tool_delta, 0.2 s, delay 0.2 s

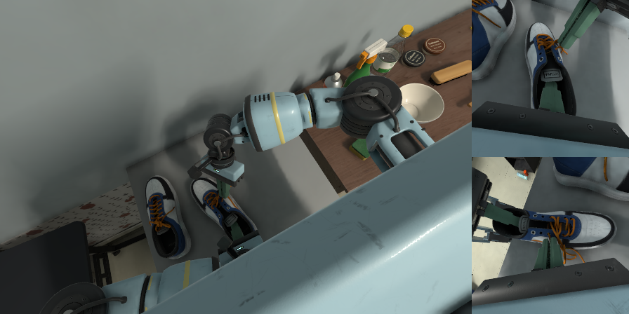R -107 645 120, -8 84 -53, -86 21 47, 3. L -76 663 24, -28 73 63, 90 -2 43, 0. Base. Camera 744, -11 94 33, 99 11 0

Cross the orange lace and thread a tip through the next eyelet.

R501507501515495469503 L500500500 B500500500
